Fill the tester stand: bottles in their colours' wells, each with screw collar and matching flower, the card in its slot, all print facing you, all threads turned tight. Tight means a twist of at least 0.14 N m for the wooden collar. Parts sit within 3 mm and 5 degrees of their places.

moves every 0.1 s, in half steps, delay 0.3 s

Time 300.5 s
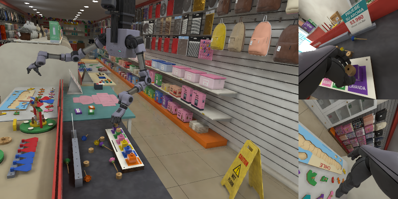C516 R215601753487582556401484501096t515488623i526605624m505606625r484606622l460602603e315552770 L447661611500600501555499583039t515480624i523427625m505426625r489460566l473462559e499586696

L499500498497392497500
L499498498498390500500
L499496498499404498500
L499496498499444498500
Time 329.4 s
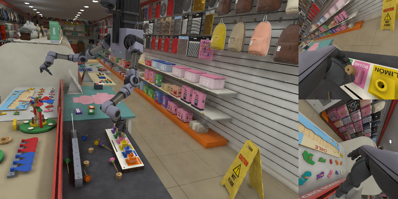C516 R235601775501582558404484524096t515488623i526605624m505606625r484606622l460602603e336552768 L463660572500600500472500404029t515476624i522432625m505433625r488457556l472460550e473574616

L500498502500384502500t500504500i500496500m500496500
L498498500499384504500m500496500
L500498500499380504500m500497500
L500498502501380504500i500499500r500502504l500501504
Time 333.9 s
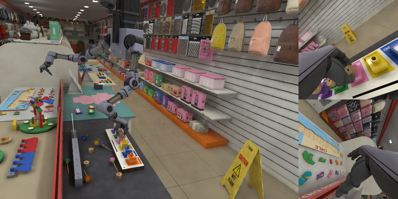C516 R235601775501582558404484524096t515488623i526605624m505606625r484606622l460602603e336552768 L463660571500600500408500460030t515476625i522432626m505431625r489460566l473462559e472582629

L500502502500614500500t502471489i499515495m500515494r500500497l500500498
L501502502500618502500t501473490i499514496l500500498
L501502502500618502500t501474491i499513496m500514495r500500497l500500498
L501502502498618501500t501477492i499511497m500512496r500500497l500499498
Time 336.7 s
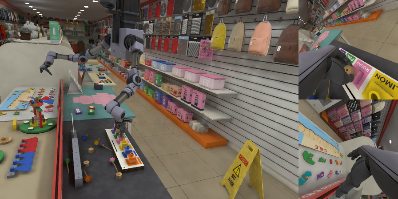C516 R235601775501582558404484524096t515488623i526605624m505606625r484606622l460602603e336552768 L464661571499600499487499401025t514473624i522435625m505432625r488457556l472460551e475573614

Lt500489498i500505499m500507498
Lt500489497
L498502501500498500500t500493499i500503499m500504499
L498502501500494500500t500499500i500501500m500501500
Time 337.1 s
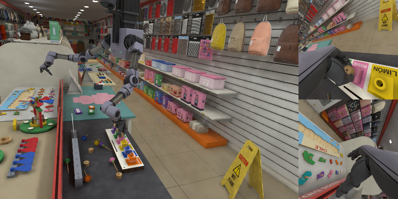C516 R235601775501582558404484524096t515488623i526605624m505606625r484606622l460602603e336552768 L463661571500600500466500406025t514473624i522435625m505432625r488457556l472460551e472574616

L498500501500472500500t500500499i500499500m500499500
L500500502500430500500
L501500502500398500500t500500499i500499500m500499500
L502500500500386502500i500499500m500499500
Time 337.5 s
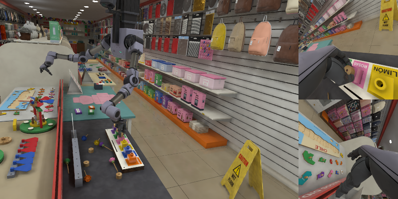C516 R235601775501582558404484524096t515488623i526605624m505606625r484606622l460602603e336552768 L463661571500600500467500405026t514474624i522435625m505432625r488457556l472460551e472574615

L500498500500382502500t501503501i500495500m500495500
L498498500501382502500t501504501i501493500m500495500r500502504l500502504
L498498500501384504500t501504501i501494500m500496500r500503506l500501504
L500498502499386504500i500497500m500500499r500502507l500501504
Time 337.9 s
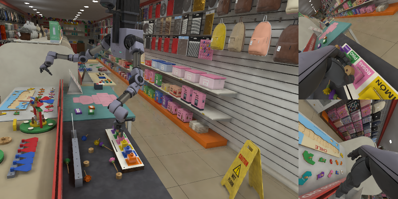C516 R235601775501582558404484524096t515488623i526605624m505606625r484606622l460602603e336552768 L463661571501600499531499405031t514476624i522432626m505429625r488457556l472460551e485572614

L500498502500388502500t500501500m500501500r500501506l500501505
L500498502500400502500i500501500r500500504
L498500500497408503500r500500503l500501504
L498500500497418503500
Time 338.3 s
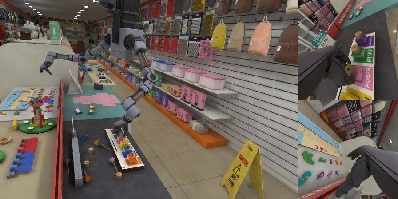C516 R235601775501582558404484524096t515488623i526605624m505606625r484606622l460602603e336552768 L463661571502600500592498462040t515480625i523425626m505425625r489460561l473461554e511567620

L498498501498426501500
L496498499498428501500
L496498499498430501500
L498500500498430501500
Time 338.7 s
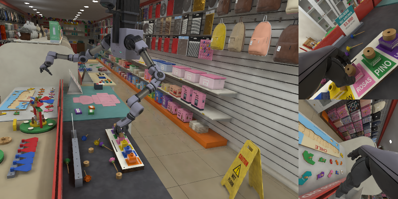C516 R235601775501582558404484524096t515488623i526605624m505606625r484606622l460602603e336552768 L463661571501600501596499529039t515480624i523426626m505426625r489460566l473462559e524565630

L498500500498430501500
L498500500498428500500
L498500500498412500500
L499500498498398500500
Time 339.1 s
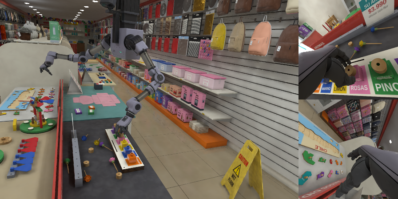C516 R235601775501582558404484524096t515488623i526605624m505606625r484606622l460602603e336552768 L463661571500600501568499573039t515480624i523426626m505426625r489460566l473462559e523571644

L499500498498388500500
L499500496499386498500
L499498498499386498500
L499498498499392498500
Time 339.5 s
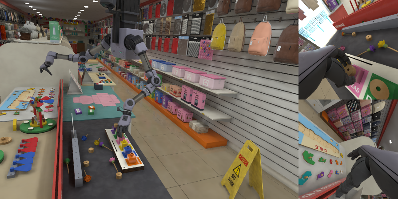C516 R235601775501582558404484524096t515488623i526605624m505606625r484606622l460602603e336552768 L463661571499600501511499599039t515480624i523426626m505426625r489460566l473462559e514579652

L500498500499432498500
hold
hold
L499500498500500498500
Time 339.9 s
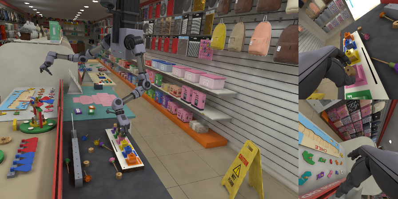C516 R235601775501582558404484524096t515488623i526605624m505606625r484606622l460602603e336552768 L462661571499600500433499575039t515480624i523426626m505426625r489460566l473462559e495586651

hold
L500500500
hold
hold
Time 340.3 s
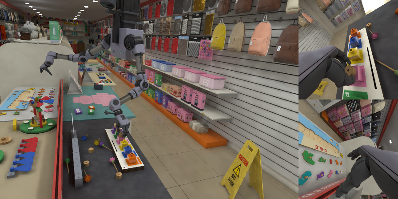C516 R235601775501582558404484524096t515488623i526605624m505606625r484606622l460602603e336552768 L463661571500600499426500567039t515480624i523426626m505426625r489460566l473462559e492587650

hold
hold
hold
L500500500500504500500t500496500i500504500m500504500
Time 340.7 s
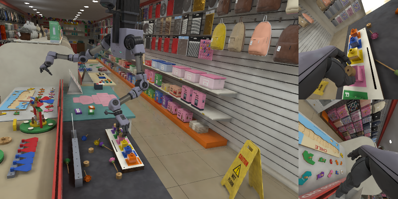C516 R235601775501582558404484524096t515488623i526605624m505606625r484606622l460602603e336552768 L463661571500600500426500567039t515480624i523426626m505426625r489460566l473462559e492587650

L500500502500508500500t500493500i499508500m500507500
L502500500500510500500t500490500i499510500m500510500
L500500500500516500500t500495500i499506500m500505500
L500500500500550500500t500499500i500502500m500501500
L500502502500586500500t501486496i499507497m500506497r500500499l500500499
L501502502500604500500t502473491i499513496m500512495r500500497l500500497
